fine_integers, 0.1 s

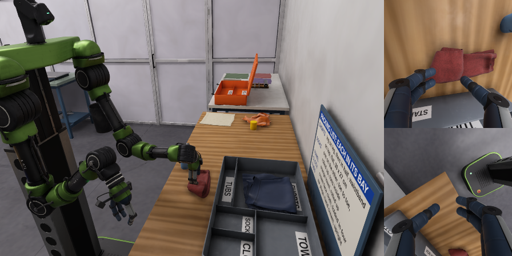R 421 -234 192, 0 0 -100, -91 42 0, 30, tips 0 -24 145, 12 23 147, -12 23 146. L 583 184 87, 2 20 -98, 8 98 20, 46, tips 0 32 145, 12 -31 147, -12 -31 147. Base. Camera 839 -819 849, -23 88 -42, 97 24 -5
42103,-23419,19222,-16985,26419,-57,3025,0,-2426,14530,1151,2324,14655,-1151,2296,14637,58301,18445,8695,1295,31098,3151,4604,0,3226,14540,1152,-3105,14698,-1151,-3070,14669,0,0,0

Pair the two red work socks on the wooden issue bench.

42105,-23417,19222,-16984,26417,-52,3024,0,-2445,14527,1151,2384,14645,-1152,2374,14651,58389,17343,9133,1307,31091,3701,4581,0,3203,14536,1151,-3132,14700,-1152,-3083,14671,14,9,0
